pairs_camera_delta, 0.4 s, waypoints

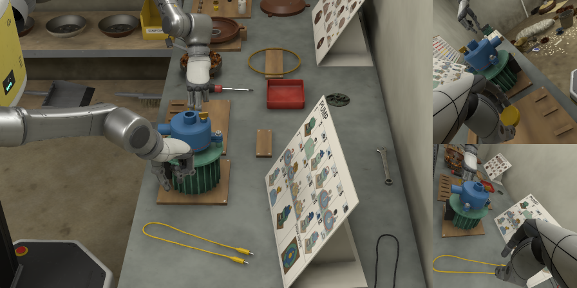R -97 85 1616, 4 80 59, 75 -42 51, 9, tips 16 32 134, 17 69 136, 7 47 81, -11 44 71. L -60 -109 2083, 5 80 60, -3 -60 80, 32, tips 15 -27 134, 26 -77 135, 7 -74 135, -12 -47 60. Base. Camera 1246, -4 -81 -59

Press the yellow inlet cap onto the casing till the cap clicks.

R: position x=+0 y=+0 z=+0 grip=-1 thumb thumb_x=+0 thumb_y=+0 thumb_z=+0 index index_x=+0 index_y=+0 index_z=+0 middle middle_x=+0 middle_y=+0 middle_z=+0 ring ring_x=+0 ring_y=+0 ring_z=-1 | L: position x=-5 y=-48 z=-93 rotation rx=-0.1 ry=-0.1 rz=+0.1 grip=-15 thumb thumb_x=-1 thumb_y=-17 thumb_z=-5 index index_x=-2 index_y=+10 index_z=-3 middle middle_x=+0 middle_y=+6 middle_z=-2 ring ring_x=+0 ring_y=+0 ring_z=+0 | base forward=+0 left=+0 turn_left=+0.0
